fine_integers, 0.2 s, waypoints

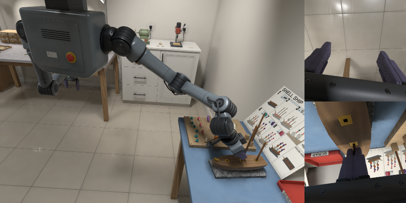R -110 -842 850, 21 -61 -76, 95 32 0, 4. L 415 370 710, 0 0 -100, 0 100 0, 94. Base. Camera -758 -571 1430, 84 18 -51, 25 -97 6
-11022,-84208,85022,14711,20450,-5387,384,41489,36953,71011,1,31415,1,9400,0,0,0

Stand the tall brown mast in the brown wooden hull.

-10946,-84272,84480,14695,20458,-5364,0,41489,36945,71010,5,31417,0,9400,1,2,0
